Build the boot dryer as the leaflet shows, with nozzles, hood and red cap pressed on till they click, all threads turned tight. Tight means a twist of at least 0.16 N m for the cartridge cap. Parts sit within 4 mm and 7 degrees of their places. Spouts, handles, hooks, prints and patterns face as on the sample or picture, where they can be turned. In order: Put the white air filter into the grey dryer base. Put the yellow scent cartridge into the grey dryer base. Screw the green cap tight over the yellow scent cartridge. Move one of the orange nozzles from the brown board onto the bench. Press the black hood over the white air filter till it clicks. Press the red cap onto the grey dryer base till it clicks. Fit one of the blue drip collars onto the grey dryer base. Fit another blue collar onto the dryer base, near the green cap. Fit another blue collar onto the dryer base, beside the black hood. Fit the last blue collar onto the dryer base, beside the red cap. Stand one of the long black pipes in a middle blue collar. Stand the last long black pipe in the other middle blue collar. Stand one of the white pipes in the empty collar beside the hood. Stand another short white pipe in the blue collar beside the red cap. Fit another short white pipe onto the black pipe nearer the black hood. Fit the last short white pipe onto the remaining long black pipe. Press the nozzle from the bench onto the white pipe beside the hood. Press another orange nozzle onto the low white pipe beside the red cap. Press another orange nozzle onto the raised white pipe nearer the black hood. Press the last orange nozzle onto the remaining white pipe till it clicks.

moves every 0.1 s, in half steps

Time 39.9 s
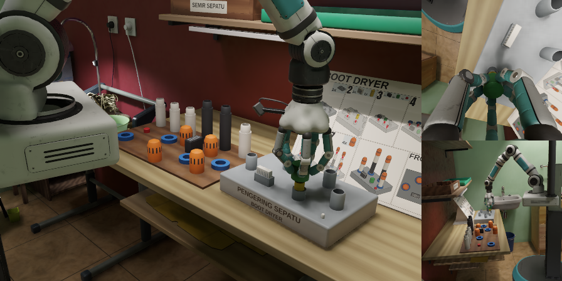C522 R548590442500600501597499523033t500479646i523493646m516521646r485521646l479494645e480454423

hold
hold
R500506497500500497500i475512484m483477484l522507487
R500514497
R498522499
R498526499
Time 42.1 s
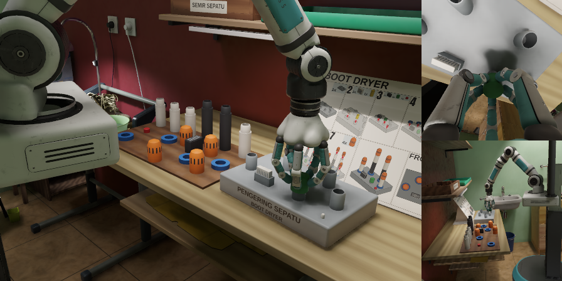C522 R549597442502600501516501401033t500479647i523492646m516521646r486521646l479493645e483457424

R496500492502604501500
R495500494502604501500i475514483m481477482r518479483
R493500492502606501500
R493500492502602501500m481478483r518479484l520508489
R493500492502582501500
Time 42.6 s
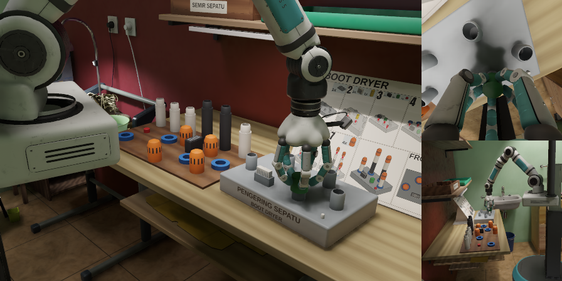C522 R549597442503600501430502429032t500478647i523492646m516520645r485520646l479493646e483457424

R493500492502558501500
R492500494500530503500
R492500494499510502500
hold
hold
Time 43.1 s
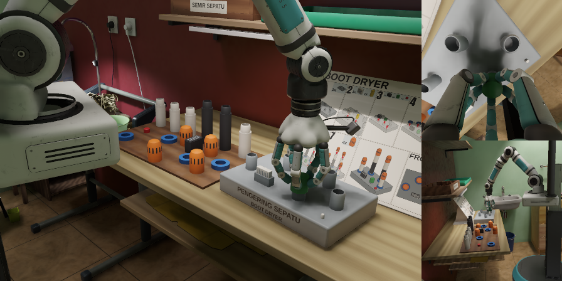C522 R549597442503600501413503450032t500478647i523492646m515520645r485520646l479492646e483457424

R495500496499500504500t500514492i480510488m487483488r515485489l516507491
R498498499t500505498i493504497m495494497r505495497l506503498
R498498499498502503500t500499500i501500500m499500500r500500501l499500500
Rm500501500r500500499
Rt500499500r500500499
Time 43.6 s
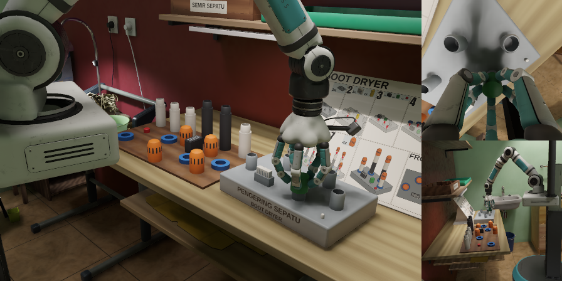C522 R549597442501600500413501451036t500476647i525491647m516522646r483521647l477491647e484457425

R498500499500492500500i500500499m500500499r500500499l500500499
R498498499500454500500t500498500i502500500m501502500r499502500l497499500
R498498499500416500500t500492499i506499500m504506500r496506500l493498500
R500498497500398500500t500490499i508498500m506507500r496507500l491498500
R500498497500394500500t500494499i505499500m504505500r498505500l494499500
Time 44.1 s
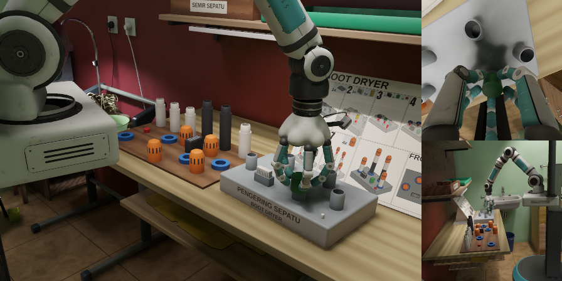C522 R549597442500600500448500414049t500468647i530490647m519527646r480526646l471490646e484457425

R498498499500392500500i501500500m501502501r500502501
R498498499500392500500t500501500m499500501r501499501
R498498499500392500500m499499500
R498498499500392500500m499498500
R498498499500392500500m499498500
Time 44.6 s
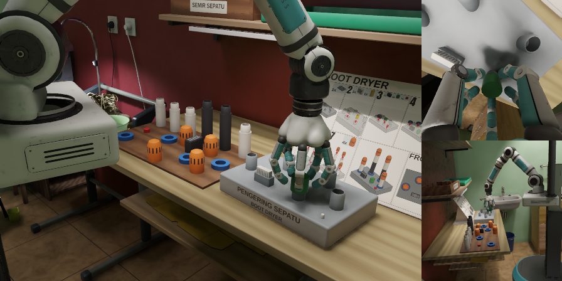C522 R549597442500600500544500410051t500467646i531490647m520528646r481527647l468489646e484457425

R498498499500392500500
R501498498500394500500
R501498498500394500500
R498500499500392500500
R497500498498392499500
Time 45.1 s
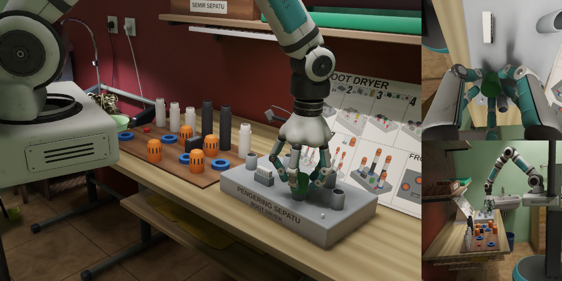C522 R549597442500600500597500477050t500467646i531490647m519527647r481527647l468489646e484458425

R498498499498392499500
R498498499500392500500
R498498499500392500500
R498498499500394500500
R500498500500394500500
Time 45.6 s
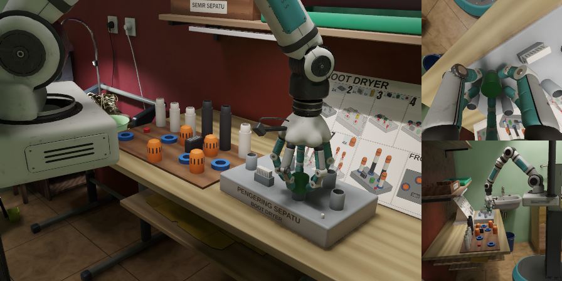C522 R549597442500600500565500576050t500467646i531490647m519527647r481527647l468489646e484457425

R500498500500392500500
R498498499500392500500
R498498499500392500500
R500498497498392499500
R500498497498392499500
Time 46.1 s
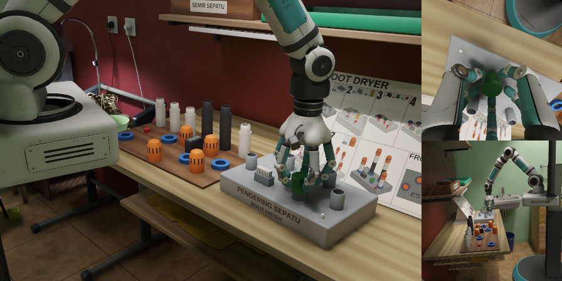C522 R549597442500600500481500598050t500467646i531490647m519527647r481527647l468489646e484457425

R498498499500394500500
R498500499500394500500
R498500499500392500500
R497498498500396500500
R498498499500416500500
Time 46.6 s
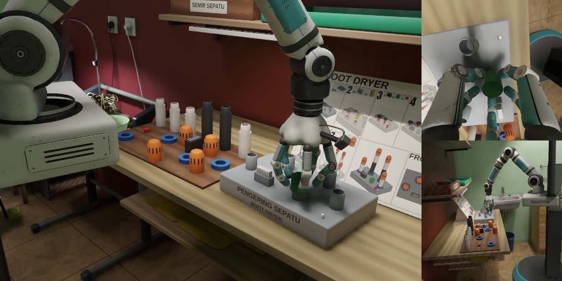C522 R549597442500600500404500529050t500467646i531490647m519527647r481527647l468489646e484458425

R498498499500442500500
R498498499500470500500
hold
hold
Rt500501500i498500500m499499500r502498500l501501500
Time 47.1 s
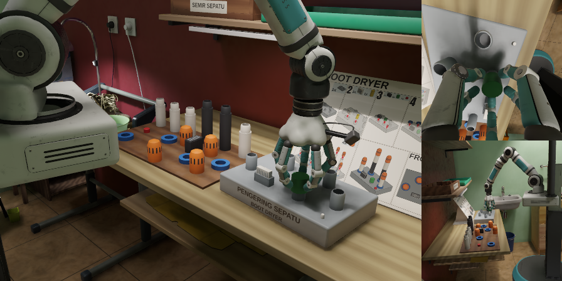C522 R549597442500600500400500503050t500467646i531490647m519527647r481527647l468489646e484457425

Rt500505500i495501500m497496500r503495500l504502500
Rr503495500
Rt500505500i495502500m497496500r504495500l505501500
Rt500505500i495502500m497496500r504495499l505501500
Rt500505500i495502500m497496500r504495499l505501500
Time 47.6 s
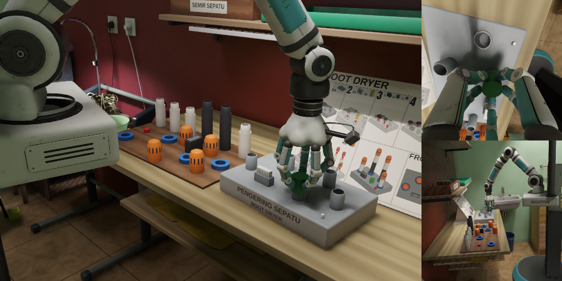C522 R549597442500600500400500503036t500474647i525492647m516522647r485521647l474491647e484457425

Rt500505500i500500499m497496500r501499499l505502500
Rt500499500i500500499m500500499l505502500
Rt500502499i496501499m498497499r502497499l501501500
Rt500510496i486505495m492489494r509488494l510503495
Rt500516492i479507489m487482489r513482489l518506489
Ri479507489r513482488l519506489
Rm487483489
Rt500515493i479506489m487482489r514482489
Ri478506488m487482488r515482488l519506489
Rt500515492m486481488
R498498499501502498500t500516492i477507488r515482487
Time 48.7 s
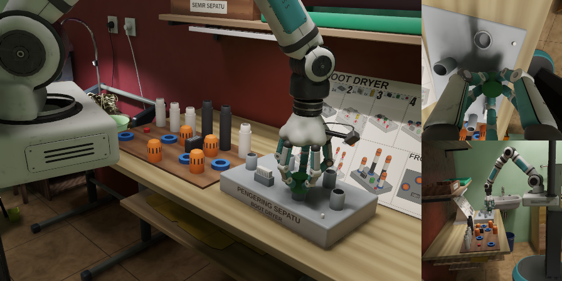C522 R549597442500600500400500503032t500476646i524492647m515520647r485519647l478493646e484458425

R498500499501514498500i477507487m486481487r516481487l520507488
R498502499500534500500i476507487l521507488
R498502499500564500500t500517491m485480486r516480486l521507487
R498502499500590500500t500519490i473508485m483478485r517479484l523508486
R498502499502602501500i473509484m483478484r518478484l524508485
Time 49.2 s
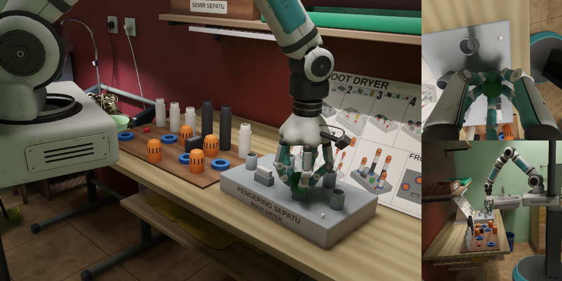C522 R549597442500600500411501545032t500476646i524492647m515520646r486519647l478493646e484458425

R498502499502606501500
R498502499500606500500t500519489
R498502499500606500500
R497502500501606498500
R497502500501606498500
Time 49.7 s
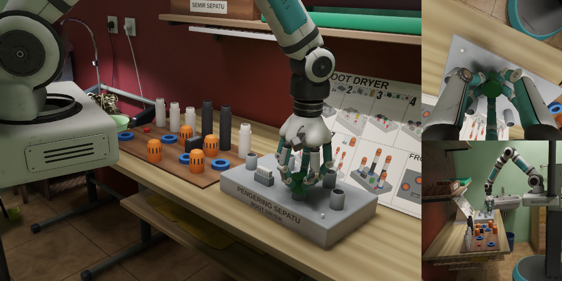C522 R549597442500600500477500597032t500476646i524492647m515520646r486519647l478493646e485458425

R497500500500606500500
R497500500502606501500
R497500500500606500500
R499500502500606500500
R499500502501606498500
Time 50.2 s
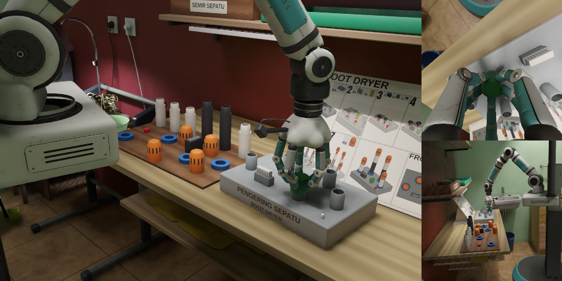C522 R549598442500600500574500567032t500476646i524492647m515519646r486519647l478493646e485458425

R499500502501606498500
R499500502500606500500
R499500502500606500500t500519490i473508484r519479484
R499500502501606498500
R499500502501606498500
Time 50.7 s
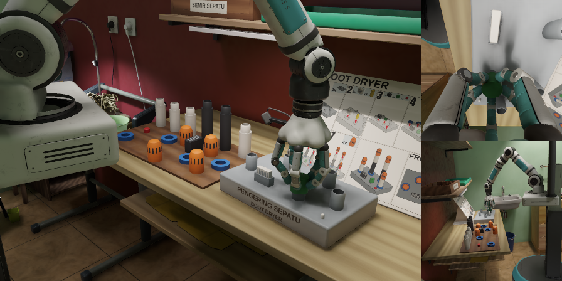C522 R549598442500600500597500477032t500476646i524492646m515520646r486519647l478493646e485458425

R500500503500606500500
R502498501500606500500
R502498501501606498500
R502498501501606498500
R502498501501606498500
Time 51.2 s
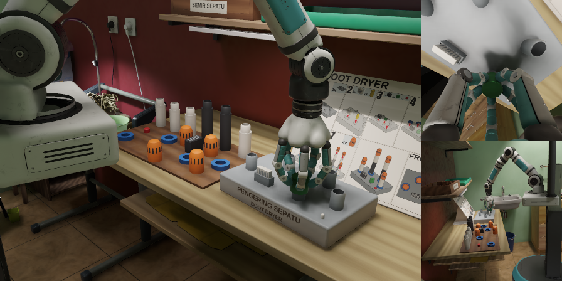C522 R549598442500600500536500407032t500476646i523492646m515520646r486519647l478493646e485458425

R502498501501606498500
R500498500500606500500
R500498500500606500500m483478484r520479483l525507485
R500498500501604498500
R501498498501600498500
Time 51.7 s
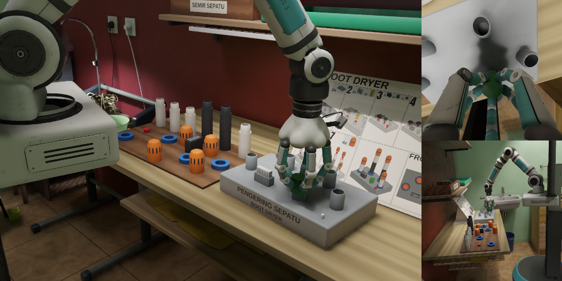C522 R549598442500600500444500417032t500476646i524492647m515520646r486519647l478493646e485458425

R501498498500582500500
R501498498500558500500
R500498500501530498500
hold
hold
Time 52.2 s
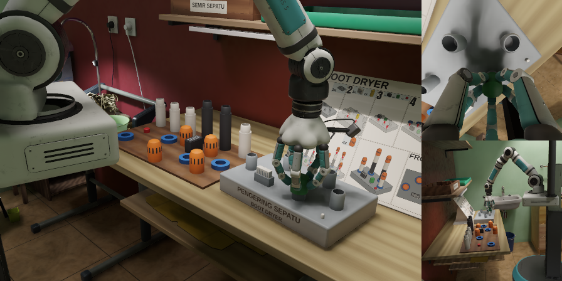C522 R549598442500600500413500451032t500476646i524492647m515520646r486519647l478493646e485458425

Rt500515493i479506489m486484489r515484489l519505490
Rt500505498i492502497m495494497r505494497l507502497
R501500498500500500500t500499500i500500501m501500500r500500501l499500500
Ri501500500r500501500
Rm500500499r500500499
R498500499500492500500t500499500i500499499r500500499l500499500
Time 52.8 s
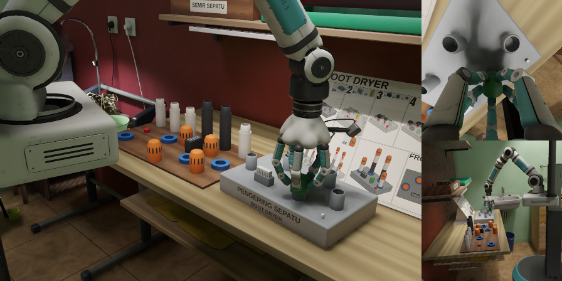C522 R549598442500600500413500450037t500475646i526492647m516522647r484522647l476493646e485458425

R498500499500456500500t500497499i502499499m501501499r499501499l498499499
R498500499500416500500t500493500i506497499m504505500r496506499l493497500
R500500497500396500500i506497500m504506500r496507499l492497500
R497498498500392500500i504498501m503504501r497504500l495498501
R497498498500392500500t500498500i501500500m501501500
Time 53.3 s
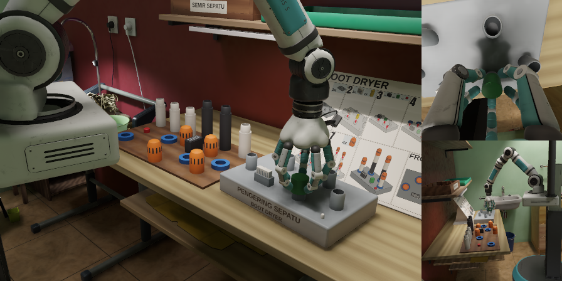C522 R549598442500600500476500403050t500468646i532489647m520527647r480527646l469490646e485458425

R498498499500392500500l499500500
R498498499500392500500
R498498499500392500500m499500500
R498498499500392500500
R500498497500392500500
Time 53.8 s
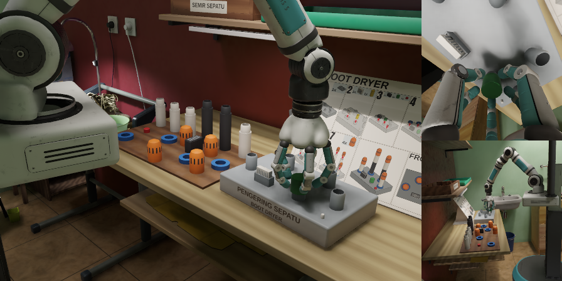C522 R549598442500600500569500427051t500467646i531490646m519527646r480527647l469490646e485458425

R500498497500392500500
R498498499500392500500
R498498499500392500500
R498498499500392500500
R500498500500392500500
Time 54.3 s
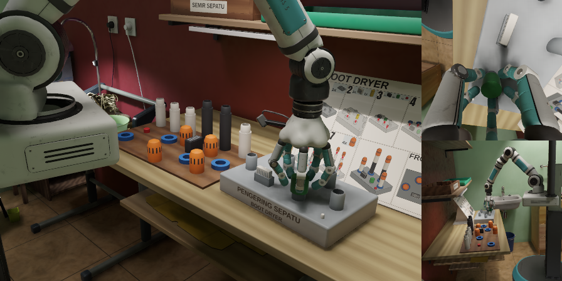C522 R549598442500600500598500518051t500467646i531490646m519527647r480527647l469490646e485458425

R500500500498392499500
R498500499498392499500
R497498498500394500500
R498498499500394500500
R498498499500392500500
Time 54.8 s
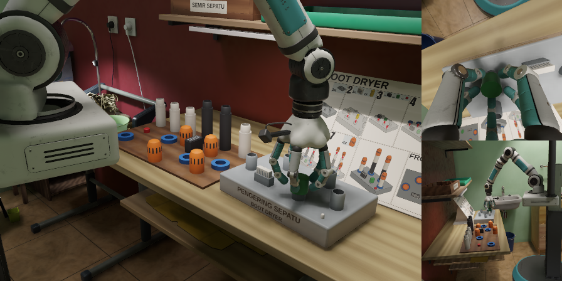C522 R549598442500600500548500588051t500467646i531490646m519527646r480527647l469490646e485458425

R498498499500392500500
R500498497500392500500
R500498497498392499500
R498498499498392499500
R498498499500392500500
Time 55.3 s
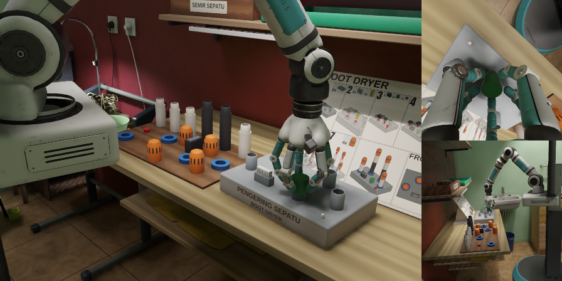C522 R549598442500600500443500582051t500467646i531490646m519527647r480527647l469490646e485458425

R498498499500392500500
R498500499500392500500
R498500499500396500500
R498498499500416500500
R498498499500442500500
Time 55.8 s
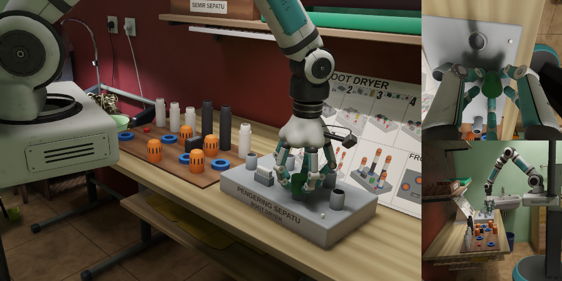C522 R549598442500600500400500509051t500467646i531490646m519527647r480527647l469490646e485458425

R498498499500470500500
hold
hold
Rt500501500i499500500m499499500r501499500l501500500
Rt500504500i496501500m497496500r503496500l504501500
Rt500504500
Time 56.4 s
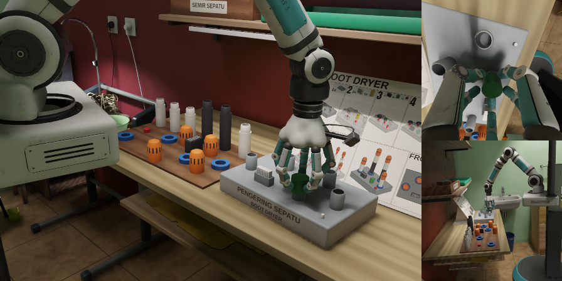C522 R549598442500600500400500501046t500469646i529490646m518525647r482525647l471490646e485458425

Rt500504500i496502500m497496500r503496500l504502500
Rt500504500i496502500m497496500r503496500l504502500
Rt500504500i496501500m497496500r503496500l504501500
Rt500504500i496501500m497496500r503496500l504501500
Rt500499500i500499500m500500499r503496500l505501500
Rt500499500m501500499r500500499
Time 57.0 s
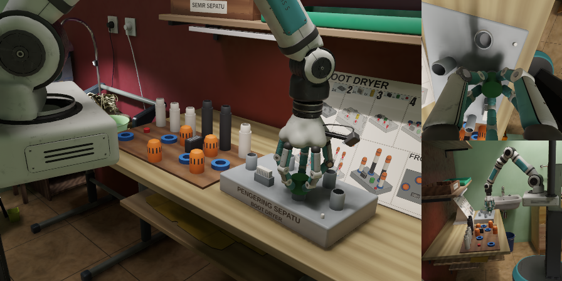C522 R549598442500600500400500501037t500473647i525492647m515522647r485520647l476492647e485458425

Rt500505498i493502497m495493497r504494497l505502497
Rt500513495i483506492m489485492r510486492l514505492
Rt500515493i479507489m487482489r512483489l518506489
Ri481506490l518506490
Ri480506490r513484489
Rm487482489l518506490
Rt500514493i479506489
R498498499501502498500r514483489l519507490
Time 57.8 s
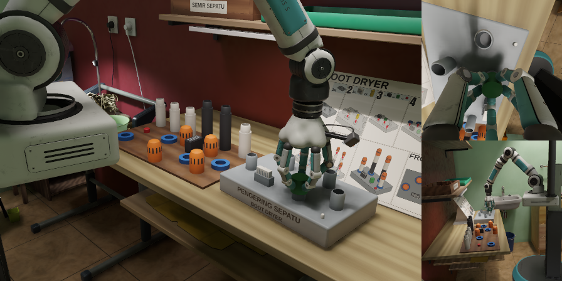C522 R549598442500600500400500501033t500475646i524492646m514520646r486519646l478493646e485458425

R500500500501516498500t500515493m486481488r514483488l519507489
R500502500500534500500t500515492i478506488l520507489
R500502497500564500500t500516492m485480487r514482488
R498502499500590500500t500517491i475507486m484478485r516480486l522508487
R498502499500602500500t500518490i474508484m483477483r517479484l524508485
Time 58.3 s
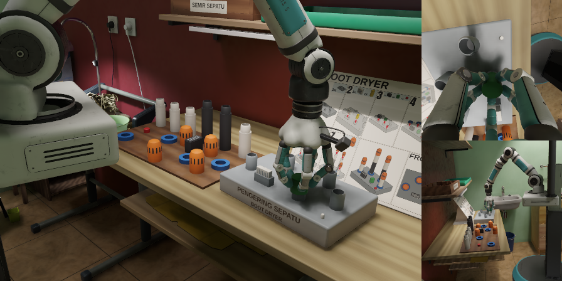C522 R549598442500600500410500543032t500476646i524492646m515520646r486519646l478493646e485458425

R498502499502606501500m483477484
R498502499503606500500l523508486
R498502499500606500500
R498500499500606500500
R498500499500606500500
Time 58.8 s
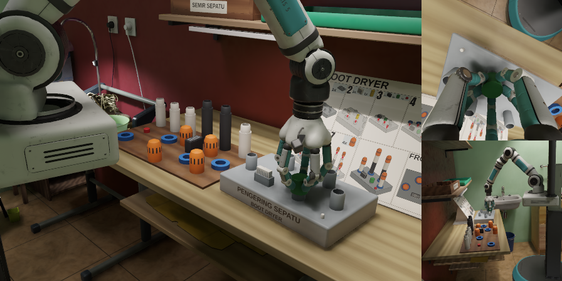C522 R549598442500600500485500599032t500476646i524492646m515520646r486518646l478493646e485458425

R498500499500606500500
R497500500500604500500
R497500500501604498500
R497500500501604498500
R497500500500606500500i474507485m483478484
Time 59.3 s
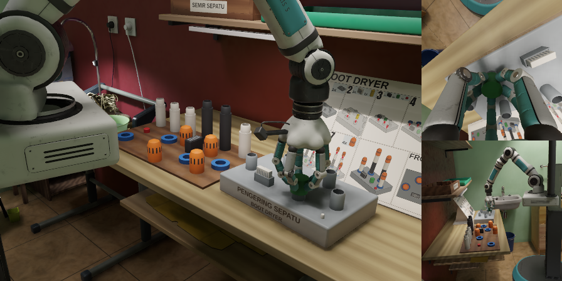C522 R549599442500600500573500569032t500476646i523492646m514520646r486518646l478492646e485458425

R499500502500606500500
R499500502500604500500
R499500502501604498500
R499500502501606498500
R499498502501606498500
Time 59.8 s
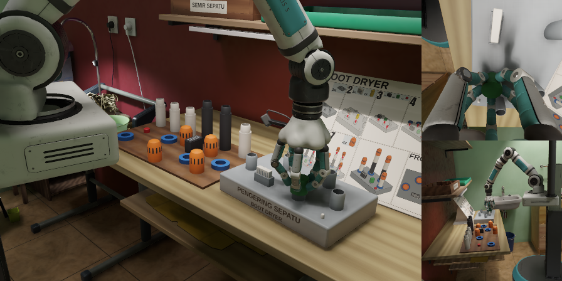C522 R549599442500600500598500479032t500476646i523492646m514520646r485518646l478492646e485458425

R499498502502604501500
R499498502502604501500
R499498502501606498500i474506485r518480484
R499498502500606497500
R502498501500604500500
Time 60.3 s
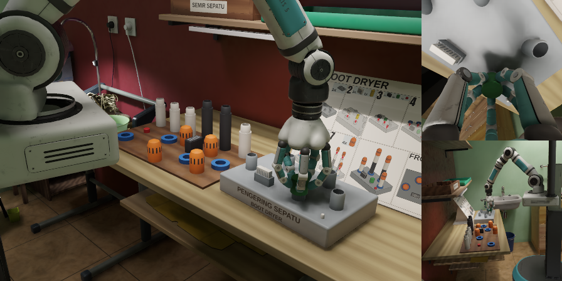C522 R549599442500600500537500407032t500476646i523492646m514520646r486519646l478493646e485458425

R502498501502604501500
R502498501501606498500
R500498500501606498500
R500498500500604500500
R500498500500600500500
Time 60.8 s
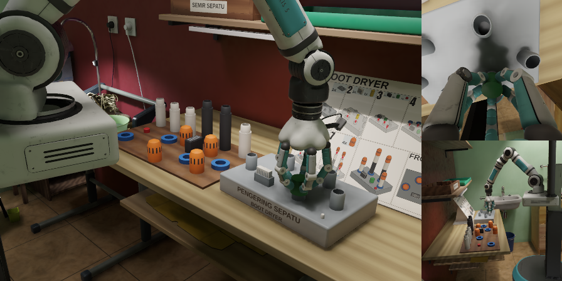C522 R549599442500600500445500416032t500476646i523492646m514520646r486519646l478493646e485458425

R500496500501582498500
R500496500501558498500
R500496500500530500500m482477483r518480485l522508487
hold
hold
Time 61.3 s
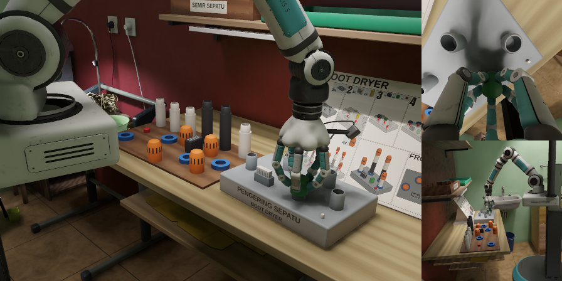C522 R549599442500600500414500449032t500476646i523492646m514520646r486519646l478493646e485458425

R501498498t500514493i479504489m486482488r514485489l517506491
Rt500505498i493502497m495494497r505494497l506502497
Rt500499500i501500500m501500500r501500500l500499500
Rr500500499
Rt500499500m500500499r500500499l500500499
R498500499500492500500i500499500l499500500
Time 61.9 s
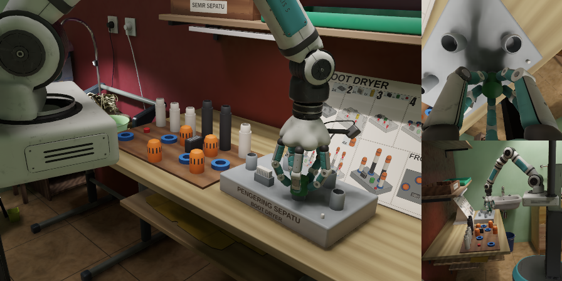C522 R549599442500600500414500449037t500474646i525492646m516522647r484521646l476492646e485458425

R498500499500456500500t500497500i502499500m501501500r499501500l498499500
R498500499500416500500t500494500i506497500m504505500r496506500l493497500
R498500499500396500500m505506500r496507500
R498498499500392500500m503504500
R498498499500392500500t500498500m501501500r499502500
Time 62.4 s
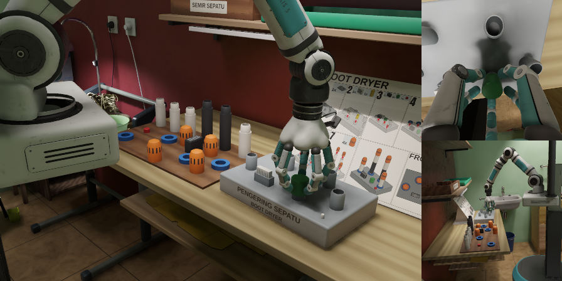C522 R549599442500600500478500402050t500468646i531490646m520527647r480527646l469490646e485459425

R498498499500394500500
R498498499500394500500
R500498497500392500500
R500498497500392500500
R498500499500392500500
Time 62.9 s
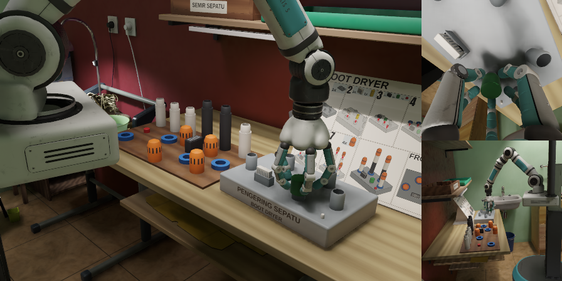C522 R549599442500600500562500422051t500467646i531489647m520527647r480527646l469489646e485458425

R498500499500392500500
R498498499500392500500
R498498499500394500500
R498498499500394500500
R498498499500392500500
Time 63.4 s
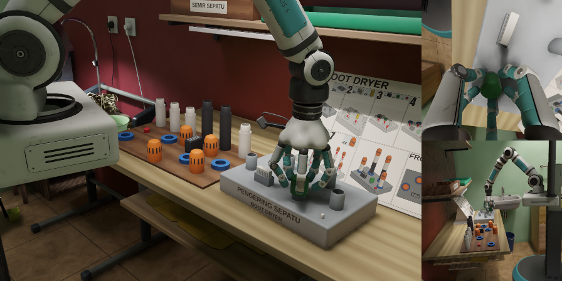C522 R549599442500600500600500509051t500467646i531489647m520527646r480527646l469489646e485458425

R498498499500392500500
R498498499500392500500
R500498497498392499500
R500498497498394499500
R498498499500394500500
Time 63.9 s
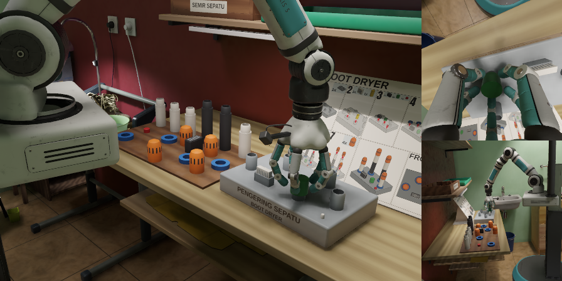C522 R549599442500600500538500592051t500467646i531489647m520527646r480527646l469489646e485458425

R498498499500392500500
R498500499500392500500
R498500499500392500500
R498498499498392499500
R498498499498394499500
